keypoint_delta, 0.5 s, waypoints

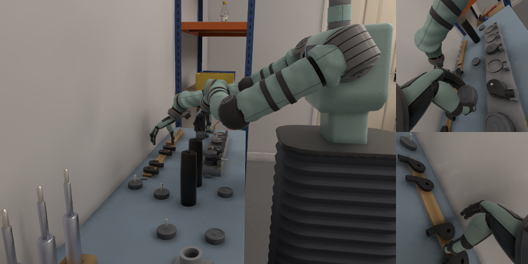R -148 388 1315, 0 100 0, -97 0 -25, 70, tips 13 -2 104, 18 80 105, 3 80 106. L 25 310 1186, 0 100 -1, 52 -1 -85, 42, tips 13 -13 105, 19 -66 105, 3 -68 105. Base. Camera 451, 0 25 97, 100 -1 0

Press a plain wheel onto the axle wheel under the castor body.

R500500500504500501496500499t499499500i500500500m500500500 L530516541491500514507499488t503466489i498523494m501514497 B500500500
